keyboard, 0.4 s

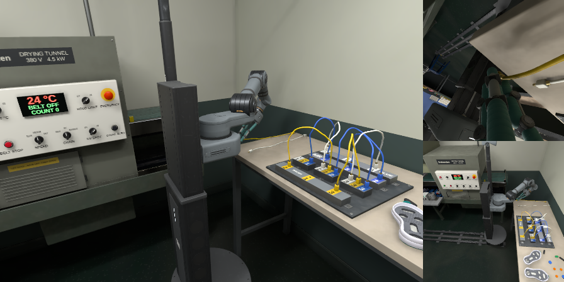R 148 474 1332, -58 68 -46, 63 73 28, 16. Base. Camera 1385, -2 34 94, 100 5 0

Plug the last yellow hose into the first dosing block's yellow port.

> d52 r12 s81 k9 e2 l26 x16
